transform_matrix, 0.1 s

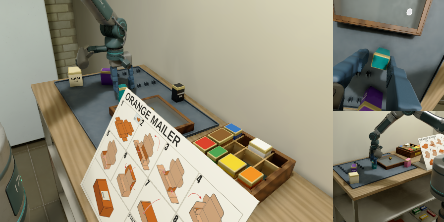R 533 421 68, 1 -1 -100, -100 0 -1, 49. Base. Camera 282 -563 565, 38 77 -51, 91 -42 4
matrix: 0.002 -1.000 0.006 0.533 -1.000 -0.002 -0.005 0.421 0.005 -0.006 -1.000 0.068; gripper: 0.049
base: 0.000 0.000 0.000

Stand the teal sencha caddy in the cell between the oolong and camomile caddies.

matrix: 0.003 -1.000 0.006 0.533 -1.000 -0.003 -0.006 0.421 0.006 -0.006 -1.000 0.068; gripper: 0.009
